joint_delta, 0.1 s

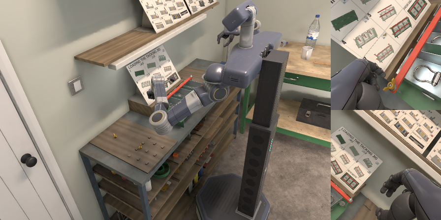R joints 96 54 -21 112 95 -100 -19, 330 -429 398, 47 12 -88, 85 23 48, 30, tips 15 24 125, 24 69 125, 6 69 125, -10 40 66, -21 40 59. L joints 49 68 -83 101 61 -64 23, 511 112 179, -5 -9 -100, -87 49 0, 51, tips 15 -2 125, 15 -92 125, 7 -43 74, -10 -40 66, -21 -39 60. Torso joints 666. Base. Camera -338 1158 1038, 50 -65 -57, -82 -56 -7

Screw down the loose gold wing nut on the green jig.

R500500500500500500500501t500499500i500500500m500500500r500500500l500500500 L512513489548463472530499t501500500i501500500m500500500r500500500l500500500 B500500500
